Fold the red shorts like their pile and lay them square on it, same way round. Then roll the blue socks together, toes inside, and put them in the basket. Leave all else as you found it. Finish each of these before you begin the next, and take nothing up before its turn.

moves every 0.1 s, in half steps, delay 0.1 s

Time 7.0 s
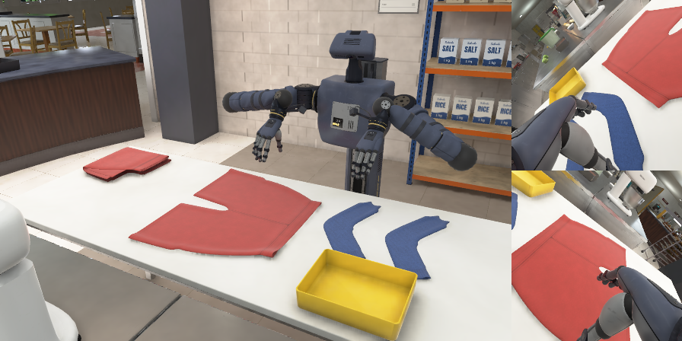C524 R510657643500600500440500420096t515488623i521606624m504606625r487607622l472604602e470625720 L588654596500600500560500580096t515512623i521394624m504394625r487393622l472396602e670644592

hold
R490498503500502500500
R479496508500506500500
R465494514500510500500
R458492519500512500500
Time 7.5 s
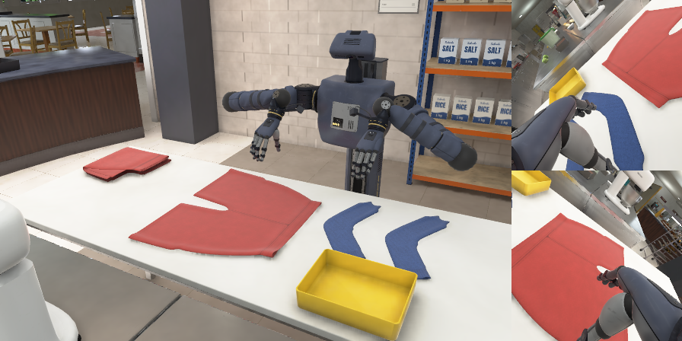C524 R506656645500600500437500423096t515488623i521606624m504606625r487607622l472604602e469625724 L588654596500600500560500580096t515512623i521394624m504394625r487393622l472396602e670644592

R452490519500512500500
R448490520500514500500
R442488523500516500500
R436488525500516500500
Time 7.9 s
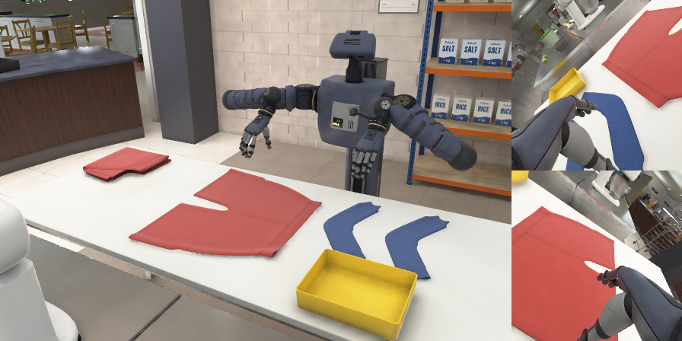C524 R493654650500600500428500431096t515488623i521606624m504606625r487607622l472604602e468625733 L588654596500600500560500580096t515512623i521394624m504394625r487393622l472396602e670644592

R433488528500518500500
R431486528500520500500
R427486530500520502500e503492546
R425486531500520502500e504492540
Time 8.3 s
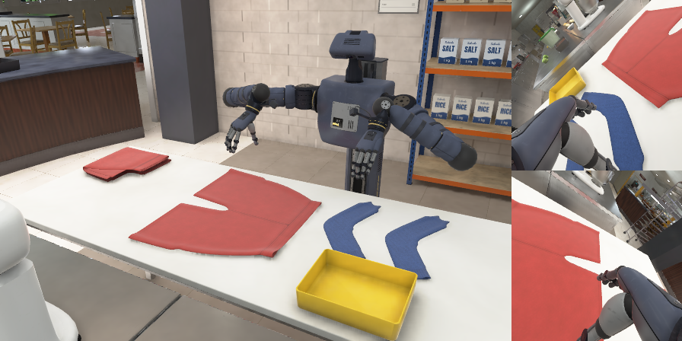C524 R477651656500600500419500442096t515488623i521606624m504606625r487607622l472604602e469624743 L588654596500600500560500580096t515512623i521394624m504394625r487393622l472396602e670644592

R423484531500522500500e504496538
R419484531500522500500e506494532
R419484531500522502500
R419484531500522502500
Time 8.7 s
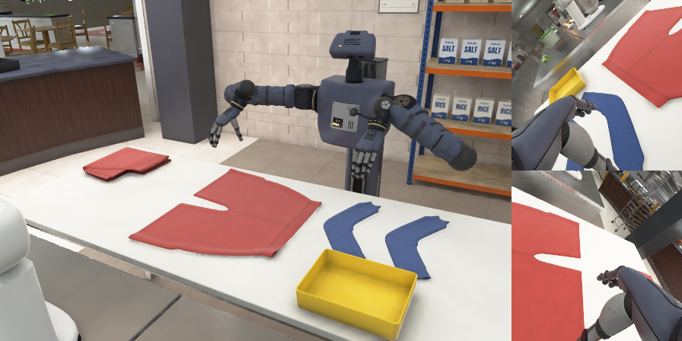C524 R462648662500600500411500454096t515488623i521606624m504606625r487607622l472604602e470623750 L588654596500600500560500580096t515512623i521394624m504394625r488393622l472396602e670645592

R419484531500522500500
R419484533500522500500
R421484533500522502500
R421484531500520502500
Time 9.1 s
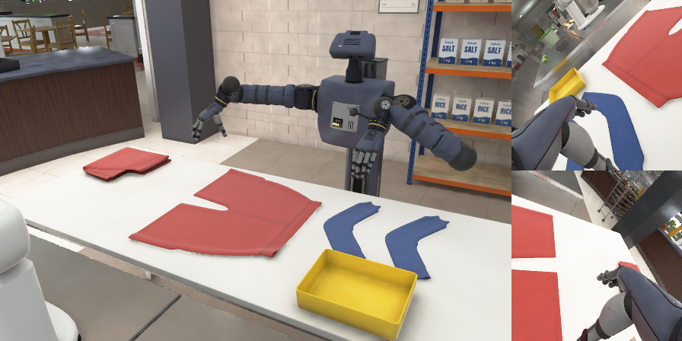C524 R442644670500600500404500471096t515488623i521606624m504606625r487607622l472604602e470623753 L588654596500600500560500580096t515512623i521394624m504394625r488393622l472396602e670645592

R423486529500520500500
R427486528500520500500
R431486528500520502500e500492496
R433486528500518502500e500490496
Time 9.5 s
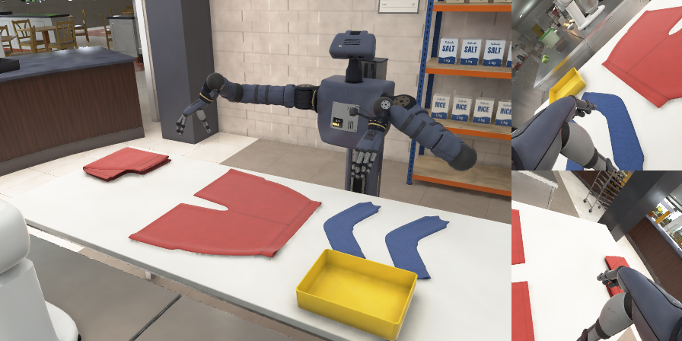C524 R428641676501600500401501484096t515488623i521606624m504606625r487607622l472604602e470622753 L588654596500600500560500580096t515512623i521394624m504394625r487393622l472396602e670644592

R436488525500516502500e499492494
R442490523500516502500
R448490520500516502500
R452490519500514500500
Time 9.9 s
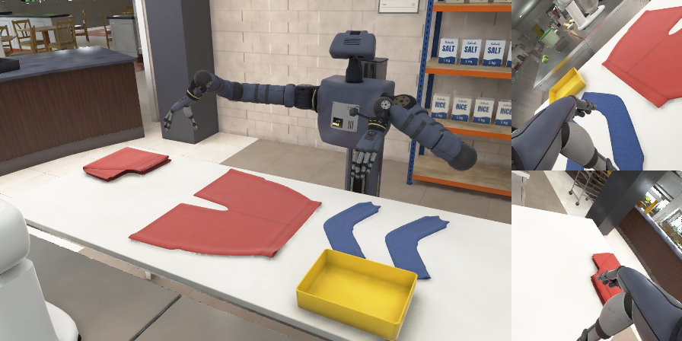C524 R415639681500600500400500496096t515488623i521606624m504606625r487607622l472604602e470620751 L588654596500600500560500580096t515512623i521394624m504394625r488393622l472396602e670644592

R458490517500512500500
R463492514500510502500
R477496509500506502500
R490498503
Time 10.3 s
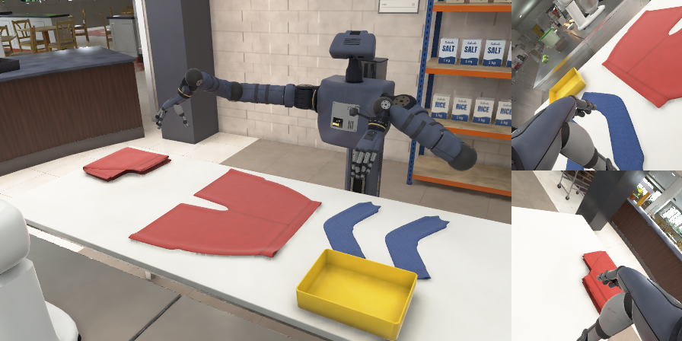C524 R408638684500600500400500503096t515488623i521606624m504606625r487607622l472604602e470620748 L588654596500600500560500580096t515512623i521394624m504394625r488393622l472396602e670644592

hold
hold
R500500504
R498502516
R496502533
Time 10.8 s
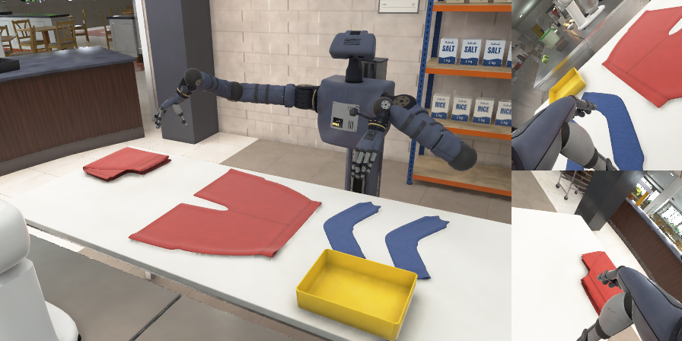C524 R407637684500600500400500504096t515488623i521606624m504606625r487607622l472604602e470620749 L588654596500600500560500580096t515512623i521394624m504394625r488393622l472396602e670644592

R491502549500500498500
R490504557
R489506566500502498500
R488506572500502496500
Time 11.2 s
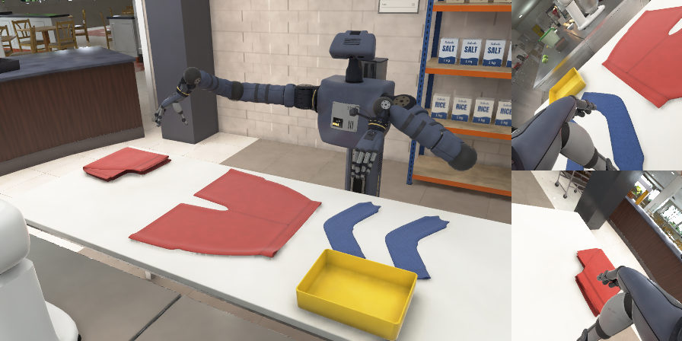C524 R405638695501600500400501504096t515488623i521606624m504606625r487607622l472604602e472621758 L588654596500600500560500580096t515512623i521394624m504394625r488393622l472396602e670644592

R487504578
R485506582500500498500
R485506584500500498500
R485506584500500498500
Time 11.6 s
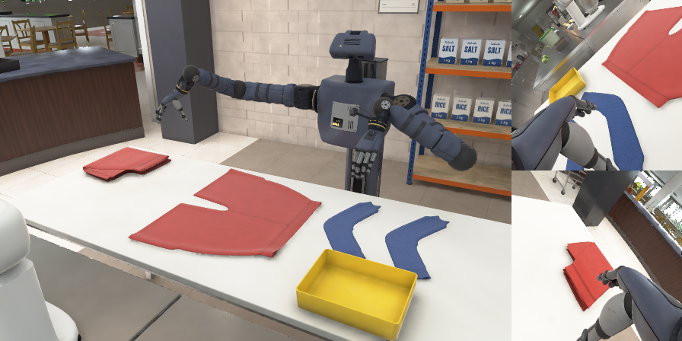C524 R402640712503600500400503504096t515488623i521606624m504606625r487607622l472604602e475622768 L588654596500600500560500580096t515512623i521394624m504394625r487393622l472396602e670644592

R485506584500500496500
R487506584
R487506578500502498500
R488504574502502498500
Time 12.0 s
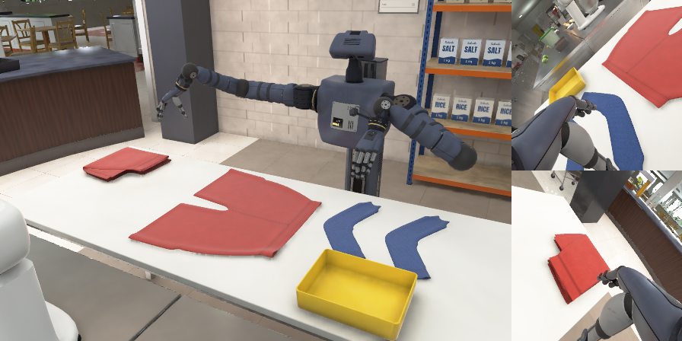C524 R400641730505600499400505504096t515488623i521606624m504606625r487607622l472604602e480623777 L588654596500600500560500580096t515512623i521394624m504394625r488393622l472396602e670644592

R489504568
R489504562500500498500
R491504549
R492502539
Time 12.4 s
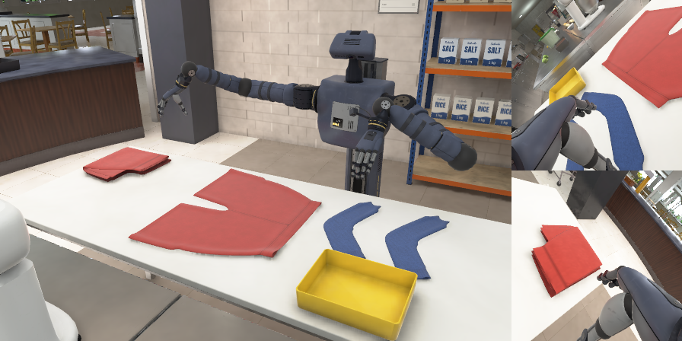C524 R397642744507600500400507505096t515488623i521606624m504606625r487607622l472604602e483623781 L588654596500600500560500580096t515512623i521394624m504394625r487393622l472396602e670644592

R496502523
hold
hold
hold
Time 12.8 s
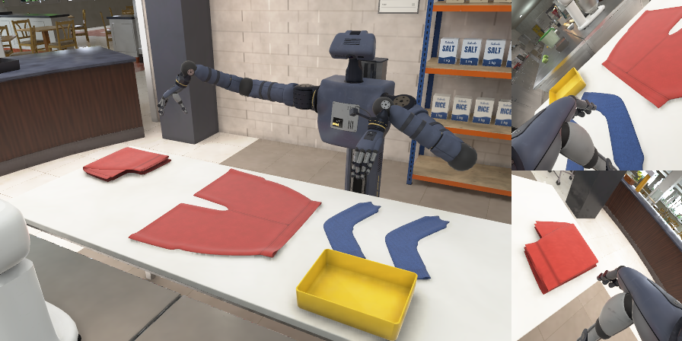C524 R396642748507600500400507505096t515488623i521606624m504606625r487607622l472604602e483623782 L588654596500600500560500580096t515512623i521394624m504394625r487393622l472396602e670644592

R508502497500496500500t500504501i500496501m500496500r500496500l500497502
R516504496500490500500t500512501i500488501m500488500r500488500l500491505
R522506496500486500500t500510501i500487501m500488500r500488500
R523508493500484500500t500512500i500489500m500488500r500488500l501491504
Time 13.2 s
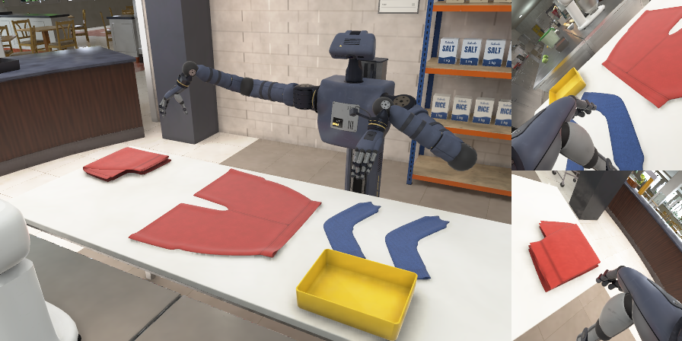C524 R399643748507600500400507499082t515498624i521594626m504596625r488596622l472597606e485623785 L588654596500600500560500580096t515512623i521394624m504394625r487393622l472396602e670644592

R527510493500482500500t500512500i500489500m500488500r500488500l501490503
R531512490498480500500t500512500i500489500m500488500r500488500l500490502
R533512490498478500500t500512500i500489500m500488500r500489500l500493501e521506526
R535512490498476500500t500511500i500496500m500498500r500495500l500495500e521510526
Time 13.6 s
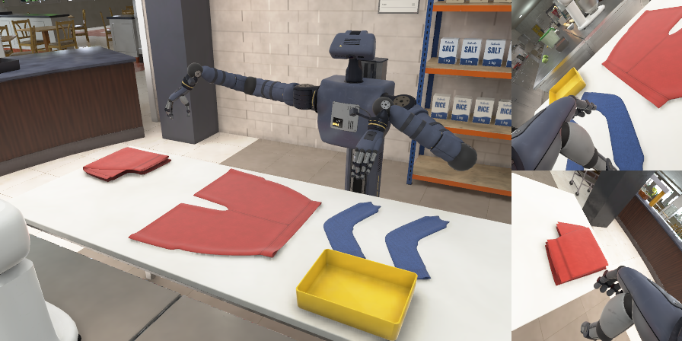C524 R406646746506600501401506484055t515512624i521581626m504582625r488582622l472585609e490623791 L588654596500600500560500580096t515512623i521394624m504394625r487393622l472396602e670645592

R537512490498476500500t500501500i500498500m500498500r500498500
R539512490498474500500t500503500i500496500m500497500r500498500l500496500
R541514489498472500500t501517497i500488498m500492499
R543516487498472500500t500504500i500497500m500499500r500499500
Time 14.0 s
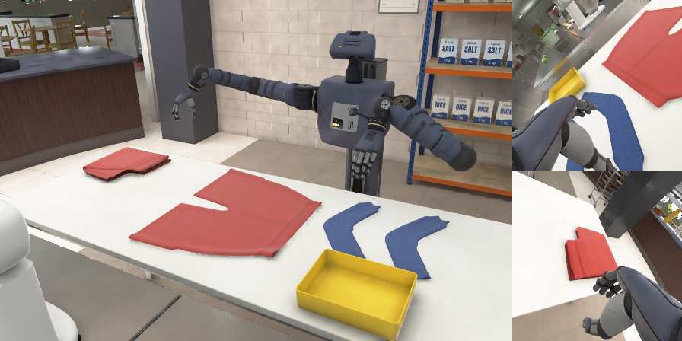C524 R414649743505600501407505465041t515520624i521574625m504577625r488578622l473581609e495625796 L588654596500600500560500580096t515512623i521394624m504394625r487393622l472396602e669645592

R543516487500472500500t500496500i500503500m500501500
R543516487500470502500
R545516487498470500500
R547516489498470500500e524512519 Le500500502
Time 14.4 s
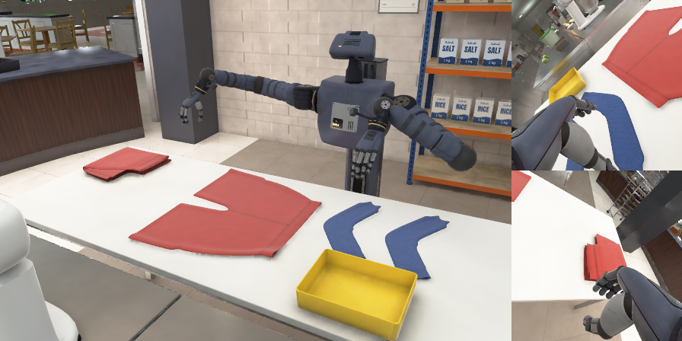C524 R423652741504600502416504445046t515517624i521577625m504578625r488578622l472580609e501625801 L588654596500600500560500580096t515512623i521394624m504394625r488393622l472396602e669645592

R547516489498470500500e524514517
R545516487498470500500
R545518487498470500500
R545516487498470500500
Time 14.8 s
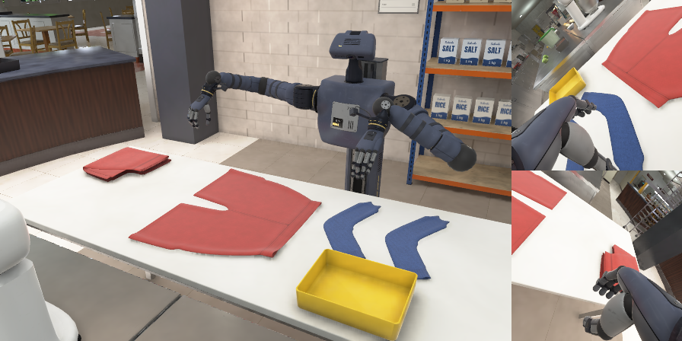C524 R435657737502600501433503426046t515516624i521577625m504578625r488578622l472580609e506627805 L588654596500600500560500580096t515512623i521394624m504394625r487393622l472396602e669645592

R543514487498470500500
R543514489498472500500
R541516489500472500500
R539514490500474500500
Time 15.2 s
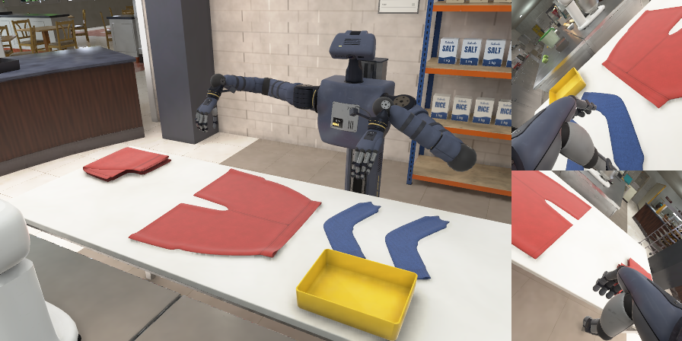C524 R444660735501600501450502413046t515516624i521577625m504578625r488578622l472580609e510629807 L588654596500600500560500580096t515512623i521394624m504394625r487393622l472396602e669645592

R537514490498474500500
R537514490498476500500e511512505
R533512490500478500500e508516503
R531510490500480500500e506512501
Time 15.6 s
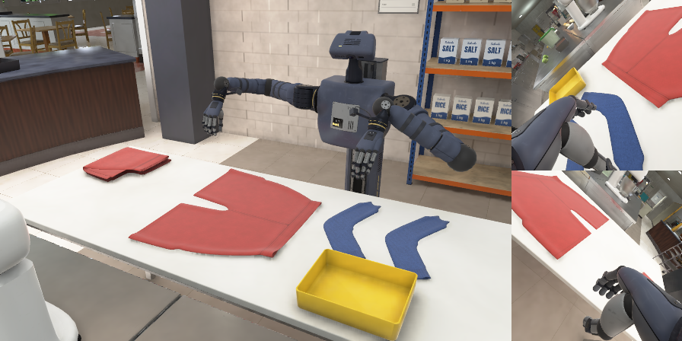C524 R451662733501600501467501406046t515516624i521577625m504578625r488578622l472580609e513631808 L588654596500600500560500580096t515512623i521394624m504394625r487393622l472396602e669645592

R527510493498482500500e508504503
R525510493498482500500
R521508494500484500500
R517506494500488500500
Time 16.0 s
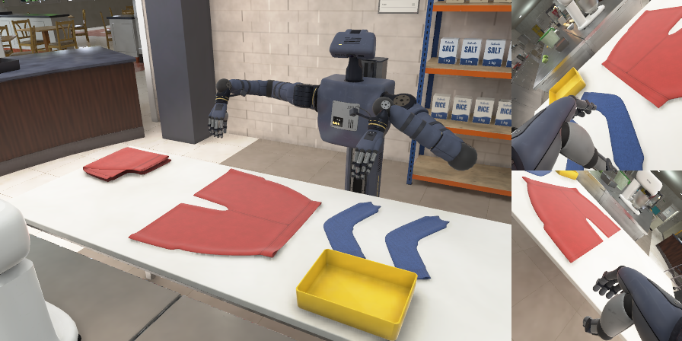C524 R456664731500600500477500403046t515516624i521577625m504578625r488578622l472580609e514632809 L588654596500600500560500580096t515512623i521394624m504394625r488393622l472396602e670644593

R510504497500494500500
R504500500
hold
hold
R503502488500502500500t500502500i500498500m500497500r500497500l500497500 L488502503t500496501i500504501m500504500r500504500l500503502e489492493
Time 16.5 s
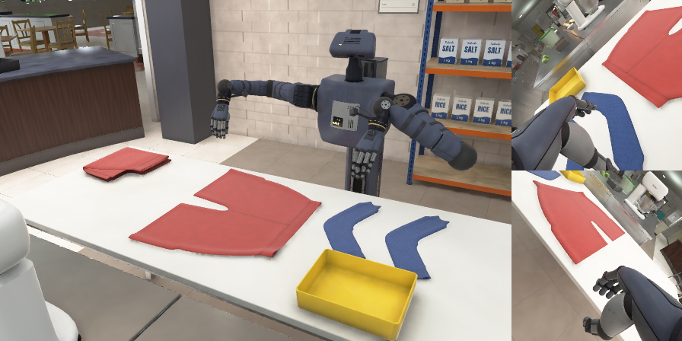C524 R457665731500600500480500402046t515516624i521577625m504578625r488578622l472580609e514632809 L588654596500600500560500580096t515512623i521394624m504394625r487393622l472396602e670644593

R507502475500504500500t500506500i500497500m500499500 L475506507500498500500t500489501i500512501m500512500r500512500l500509505e478488486
R510504463500506500500t500502500i500498500m500498500l500498500 L465510508i500513501m500512500r500512500e468486483
R511504456500506500500t500507499i500496499m500498499e485488494 L459514509500496500500t500487500i500511500m500512500r500512500l501509504e462488484
R515504452500508500500t500498500i500501500m500499500e481486490 L455516511t500488500i500511500m500512500r500512500l501510503e454488485
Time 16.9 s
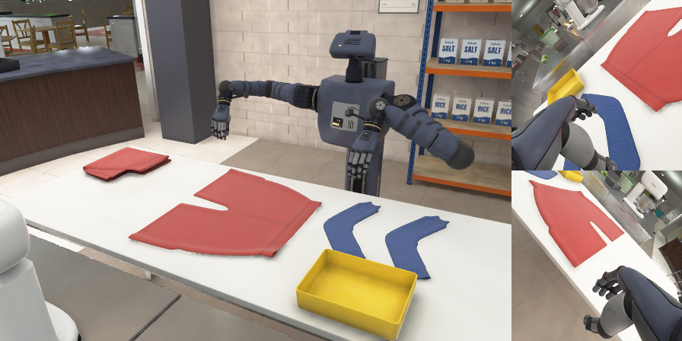C524 R459666725500600500477500403040t515520624i521575625m504576625r488576622l472578609e512631807 L582656598500600500559500580080t515501624i521407626m504405625r488405622l472404607e663642589

R516506448500508500500i500501500 L451518513500496500500t500487500i500511500m500512500r500512500l500510502e448486486
R516510442500510500500 L445520514500496500500t500487500i500511500m500512500r500512500l500512501e448484484
R515512438500510500500 L441522515500496502500t500496500i500501500m500501500r500505500l500505500e442490488
R517512436498510500500 L441526515500496502500t501483498i500508499m500504499r500505500l500505500e435504495
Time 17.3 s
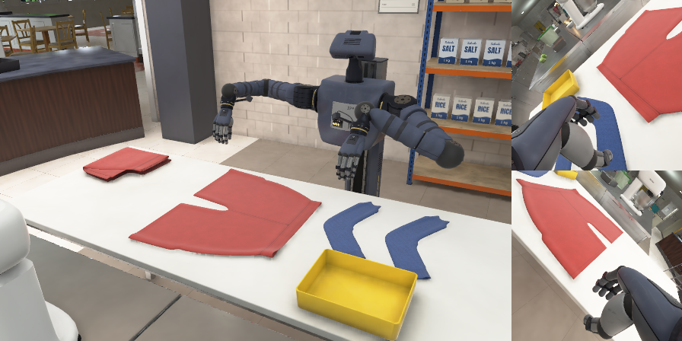C524 R462667713500600501470501405042t515519624i521575625m504575625r488576622l472578609e505629804 L571660601500600500557500582051t515486624i521420626m504420625r488420622l473418609e651639586

R519514435498510500500 L441530515500496500500t500497500i500505500m500505500r500504500l500504500e437502495
R521518435500510502500 L443534514500496500500t500498500m500505500e443494496
R519520437500510502500 L445536514500496500500t500498500i500502500m500501500e446502500
R517522440498510500500 L449538512500496502500t500502500i500499500m500501500
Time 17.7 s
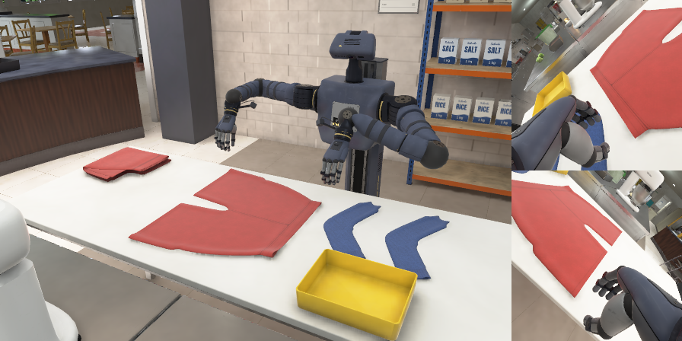C524 R466671699500600501463501407042t515518624i521575625m504575625r488576622l472578609e496627797 L558667604501600500554500584041t515480624i521425626m504424625r488424622l473422609e638639586

R516528444498510500500 L453542511500496502500i500499500
R514530448500510500500 L461544510498496500500i500499500
R513534456500510500500 L467546510498496500500
R510538467500508500500 L477546507500496500500
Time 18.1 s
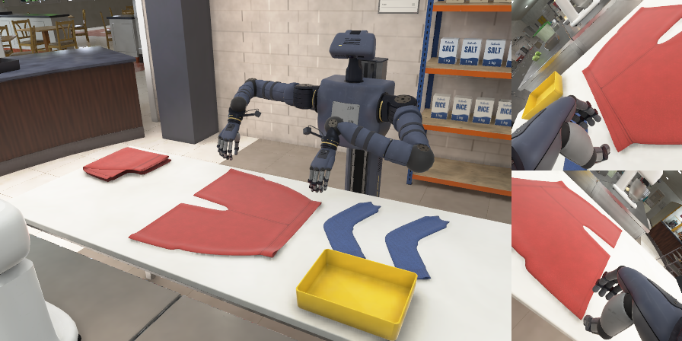C524 R469677687500600501456501410042t515518624i521575625m504575625r488576622l472578609e488625788 L549676606501600500552500586042t515481624i521425625m504425625r488424622l473423609e629645588

R507538477500508500500 L484542504
R504534485498506500500 L492538503500498502500
R503530494498504500500 L496530500
R502516498 L500516502500498500500
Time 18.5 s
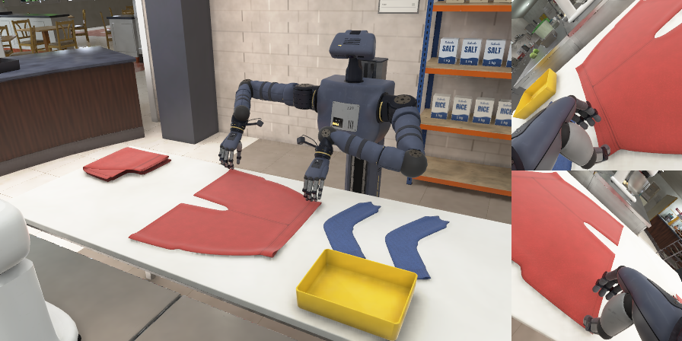C524 R471685683501600500452500412042t515518624i521575625m504575625r488576622l472578609e484625784 L545685607500600500550500587042t515482624i521425625m504425625r488424622l473423609e628649589

R500504500
L500500500
hold
hold
R500504500 L500504500
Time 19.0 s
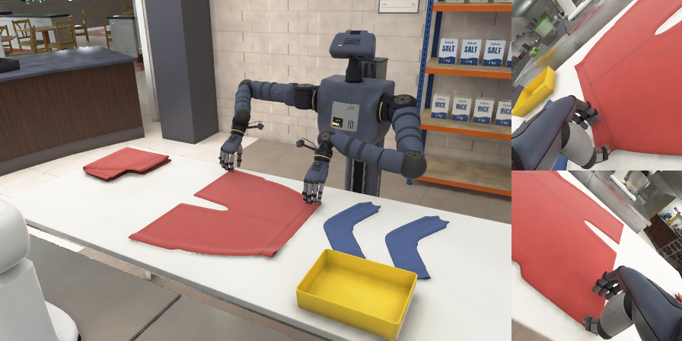C524 R471686683500600500451500413042t515518624i521575625m504575625r488576622l472578609e484626784 L545686607500600500549500587042t515482624i521425625m504425625r488424622l473423609e628650589

R500508500 L500508500
R500514500 L500512500
R500516502 L500514498
R502516502 L500516498e506500497
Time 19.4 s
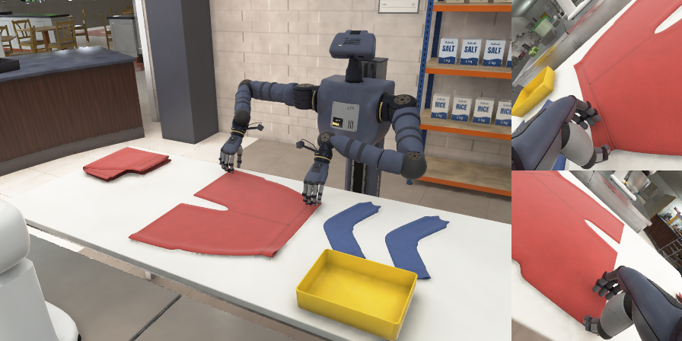C524 R471689683500600500451500413042t515518624i521575625m504575625r488576622l472578609e484626783 L545689607500600500549500587042t515482624i521425625m504425625r488424622l473423609e628651590

R502514500 L500516500
R500512500 L500514500
R500510500 L500510500
R500506500
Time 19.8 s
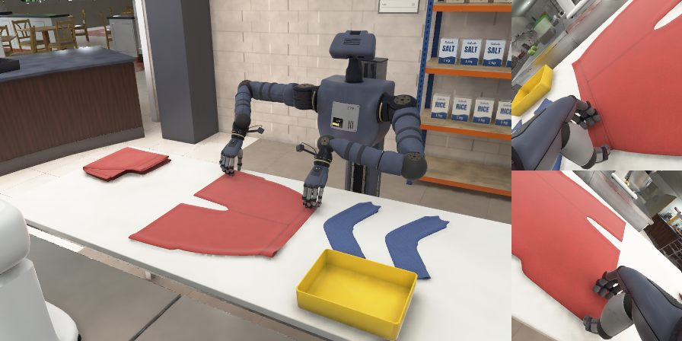C524 R471691683500600500451500413042t515518624i521575625m504575625r488576622l472578609e484626783 L545691607500600500549500587042t515482624i521425625m504425625r488424622l473423609e628651590

L502504500
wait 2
Rt500505500i500496500m500495500r500495500l500495500 Lt500496500i500505500m500504500r500505500l500505500
R500504500
Ri500496500r500495500l500495500 L500504500t500496500i500505500m500505500r500505500l500505500
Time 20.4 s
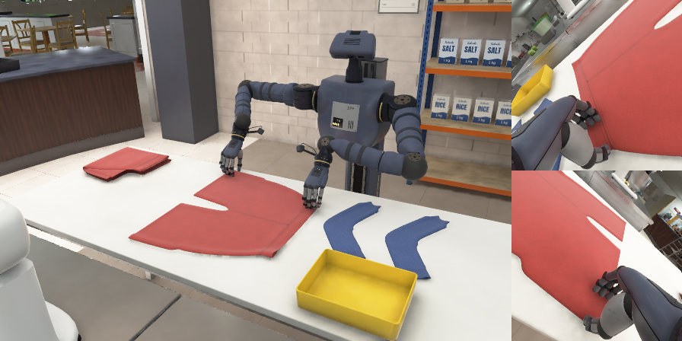C524 R471692683500600500451500413038t515520624i521573625m504573625r488573622l472575609e484626783 L545691607500600500549500587038t515480624i521427625m504426625r488427622l472425609e628651590

Rt500504500i500496500m500495500r500495500l500495500 Lt500496500i500505500m500504500r500505500l500505500
R500504502502502500500i500496500r500495500l500495500 Li500505500m500504500r500505500l500505500
Rt500504500i500496500m500495500r500495500l500495500 Lt499496500i500505500m500504500r500505500l500505500
Rt500504500i500496500m500495500r500495500l500495500 Lt499496500i500506500m500504500r500505500l500505500
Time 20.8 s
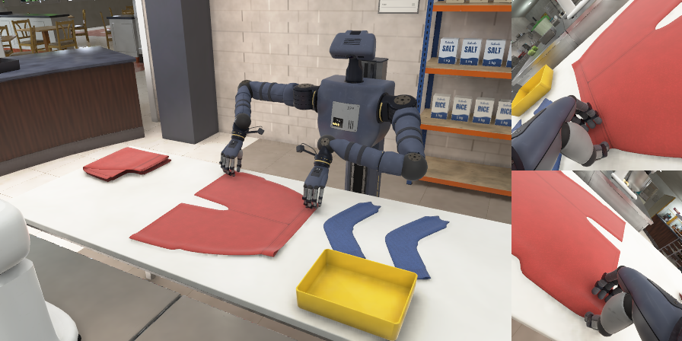C524 R471692683500600500451500413029t515525624i521569625m504568625r488566622l472568609e484626783 L545691607500600500549501587029t515476624i521432626m504432625r488434622l472432609e628651590

Rt500504500i500496500m500495500r500495500l500495500 Lt500496500i500506500m500504500r500505500l500505500
Rt500505500i500496500m500495500r500494500l500495500 Lt500496500i500506500m500504500r500505500l500505500
Rt500505500i500496500m500495500r500494500l500495500 Lt500495500i500507499m500504500r500505500l500505500
Rt500505500i500495500m500495500r500494500l500494500 Lt500495500i500507499m500504500r500505500l500506500
